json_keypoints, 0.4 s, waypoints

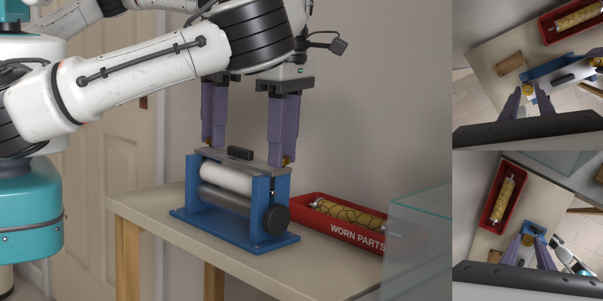R 492 -161 972, 0 0 -100, -85 -52 0, 37. L 441 17 972, 0 0 -100, 1 -100 0, 37. Base. Camera -11 -968 1201, 43 87 -23, 90 -43 3
{"right": {"points": [492.1, -161.4, 1091.6, 516.3, -146.3, 971.6, 467.8, -176.0, 971.6]}, "left": {"points": [440.9, 16.2, 1092.0, 441.0, -11.9, 971.9, 440.5, 45.0, 972.1]}, "base": [0.0, 0.0, 0.000]}

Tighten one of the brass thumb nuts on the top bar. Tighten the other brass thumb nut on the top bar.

{"right": {"points": [492.3, -161.4, 1092.6, 497.6, -133.3, 972.6, 486.5, -189.1, 972.5]}, "left": {"points": [441.6, 16.3, 1092.7, 462.0, -2.7, 972.6, 420.2, 35.9, 972.9]}}
